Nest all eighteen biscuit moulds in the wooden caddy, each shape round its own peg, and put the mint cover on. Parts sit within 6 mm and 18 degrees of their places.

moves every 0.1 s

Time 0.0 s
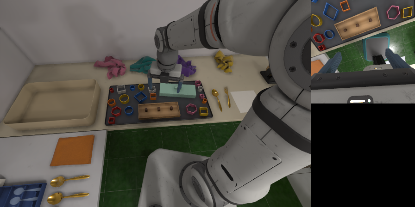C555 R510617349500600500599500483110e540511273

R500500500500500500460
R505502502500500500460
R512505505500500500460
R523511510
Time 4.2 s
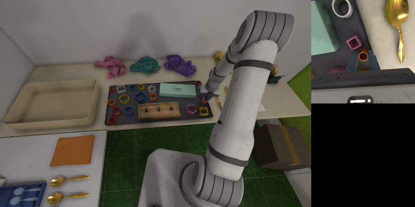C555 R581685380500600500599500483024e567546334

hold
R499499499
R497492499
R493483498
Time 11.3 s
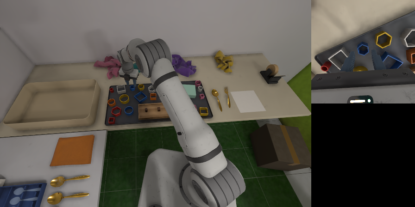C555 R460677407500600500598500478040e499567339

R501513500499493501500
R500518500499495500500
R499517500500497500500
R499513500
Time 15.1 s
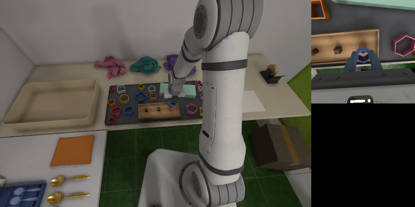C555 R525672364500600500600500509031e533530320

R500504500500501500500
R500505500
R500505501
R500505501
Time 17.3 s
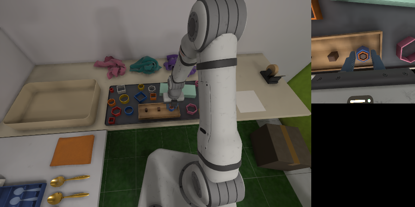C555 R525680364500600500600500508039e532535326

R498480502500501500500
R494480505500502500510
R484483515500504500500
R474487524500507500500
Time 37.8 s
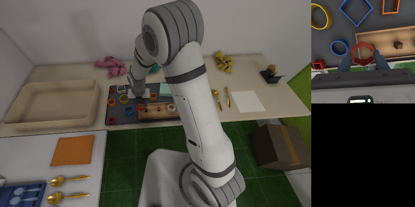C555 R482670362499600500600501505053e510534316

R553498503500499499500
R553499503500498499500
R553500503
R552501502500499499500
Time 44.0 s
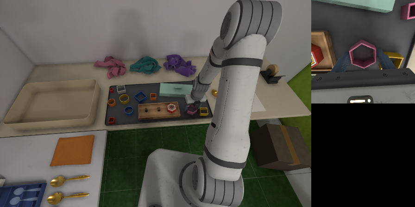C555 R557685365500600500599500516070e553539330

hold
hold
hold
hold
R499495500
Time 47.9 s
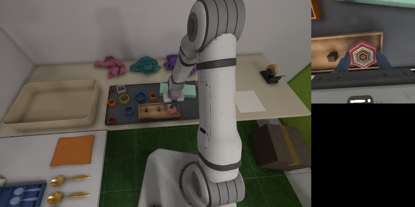C555 R525681364500600500600500509060e532536327

R500498500500500500507
R500490500
R501482500
R503477500
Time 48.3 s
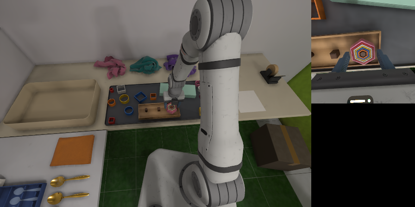C555 R526676364500600500600500509067e533534324

R506477502500500500466
R518480509500498500500
R532485515500497500500
R543490520499497500500
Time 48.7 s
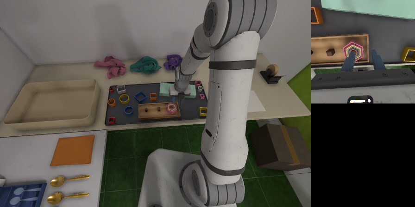C555 R535669369499600500599501512036e538530320

R548494523499496500500
R551497524500495499500
R552500524500496499500
R551502524500496499500
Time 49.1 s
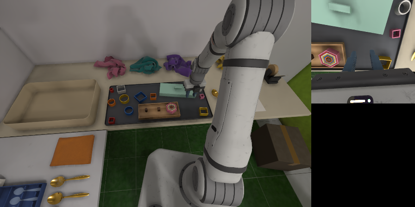C555 R556668379499600500598501518033e550532324

R550505524500496500500
R547509523500496500500
R543513520500496499500
R530516515
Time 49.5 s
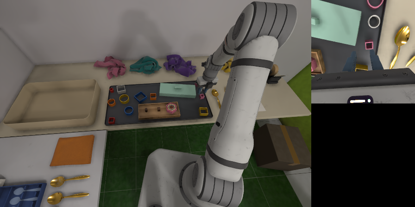C555 R575672388499600499597501524033e560540330

R517515508
R506509503
hold
hold
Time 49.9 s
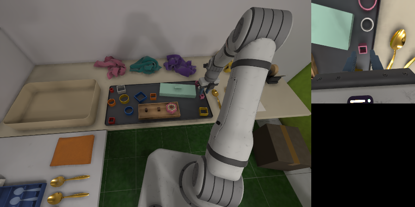C555 R578676389500600499597500524033e563544333

hold
hold
R500505500
R500510500
R500516501
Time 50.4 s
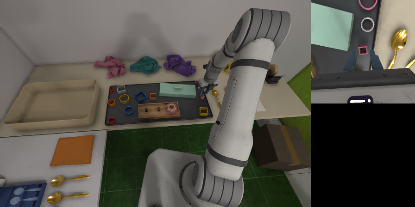C555 R578677389500600499597500524033e563545334

R500519501
R500517500
R500512500
hold
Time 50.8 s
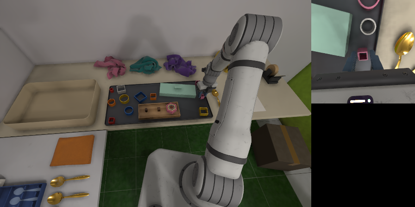C555 R578685390500600499597500524033e564549337

hold
hold
R500500499500500500480
hold
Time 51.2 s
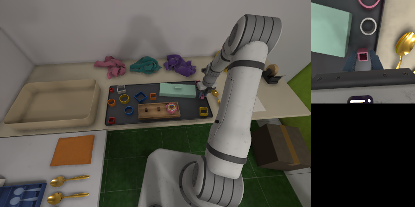C555 R578685390500600499597500524030e564549337

hold
hold
hold
hold
R500495500
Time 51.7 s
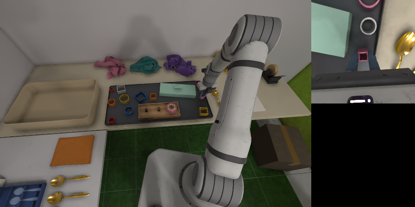C555 R578685390500600499597500524023e564549337

R500486500
R496479498
R488477495
R476479491500501500500
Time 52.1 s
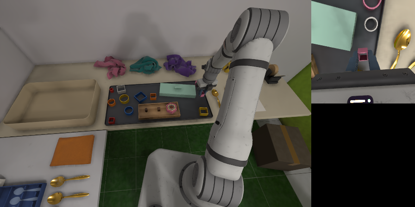C555 R574677388500600500597500524023e562544334

R462482486500503500500
R453486482500503500500
R449489480500503501500
R448492480500503501500
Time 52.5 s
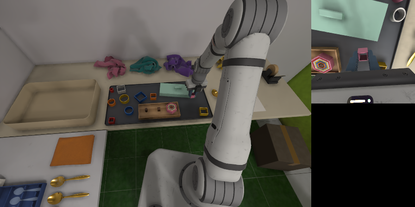C555 R558671382500600500598500520023e552536328

R448494480500503500500
R447496480500503500500
R447498480500503501500
R448499481500503501500
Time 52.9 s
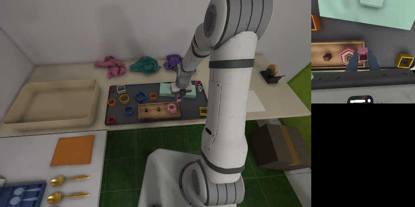C555 R533670372500600500599499515023e539532323

R448500480499503501500
R449501481499503501500
R451502482500503501500
R459504485500503500500
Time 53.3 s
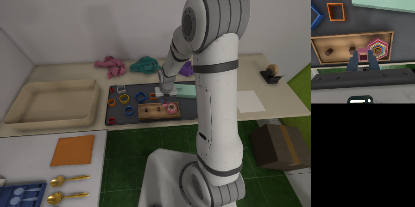C555 R512670364500600500599500510023e528530319

R471506489500502500500
R484505494
R494502498
hold
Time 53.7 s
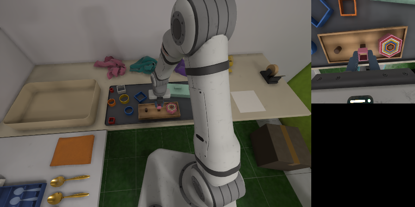C555 R506672362500600500600500509023e522531318

hold
hold
R500502500499500500500
R500504500
R500506500499500500500
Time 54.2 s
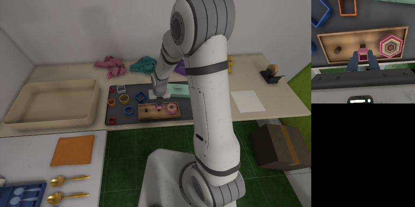C555 R506673362500600499600500509023e522532319

R500505500499501500500
R500505500
R500505500
R500506500
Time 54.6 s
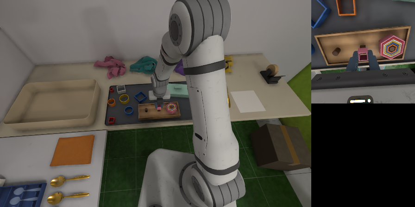C555 R506675362500600498600500508023e522534321

R500506500
R500506500
R500505500
R500505500
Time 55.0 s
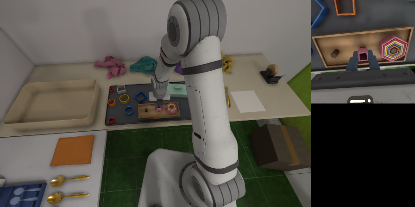C555 R506677362500600498600500508023e521535323

R500506500
R500506500
R500506500
R500505500
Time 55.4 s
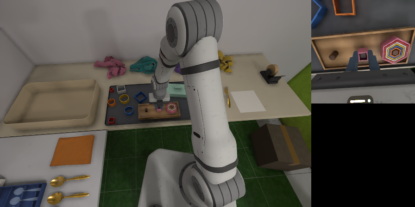C555 R506680362500600498600500508023e520537324

R500505500
R500503500
hold
hold
R500500500500500500510
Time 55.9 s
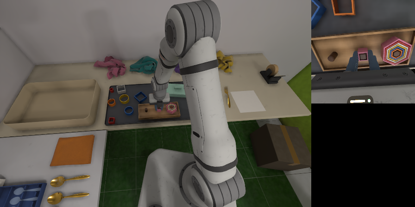C555 R506681362500600498600500508023e520538325

R500498500500500500507
R501491500
R500483499
R496479498
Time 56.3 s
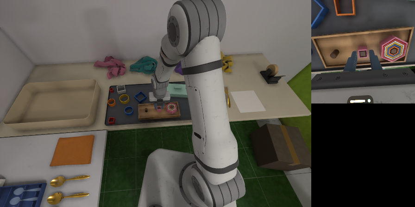C555 R506678362500600498600500508030e521535323

R490480497500500500511
R476484494500501500500
R462487490
R451491487500501500500
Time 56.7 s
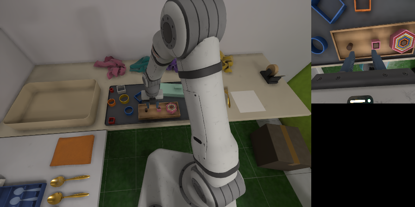C555 R494670359500600499600500507041e517532317

R447494486500502500500
R446497486
R446498486500502501500
R446500486
